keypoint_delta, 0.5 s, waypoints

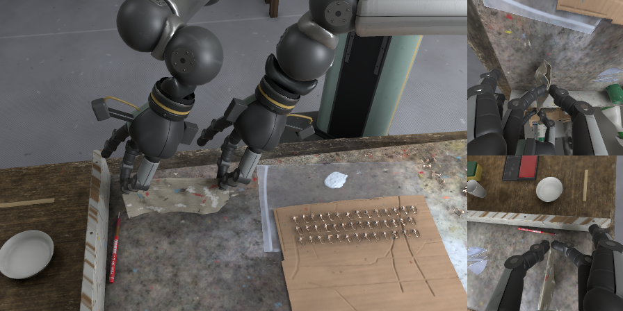R -162 576 442, -47 84 -26, -31 12 94, 1, tips 0 0 144, 23 77 145, 0 18 145, -23 88 141. L -15 580 468, -47 86 -19, 21 -10 -97, 0, tips 0 14 146, 23 -78 145, 0 -3 148, -23 -78 145. Camera 716, 0 75 66, 100 0 0

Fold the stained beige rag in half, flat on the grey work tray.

R501496500499498500502498491t500510495i500501500m500489497r500501499 L502495496500501499500501499t500485494i500500500m500519490r500499500
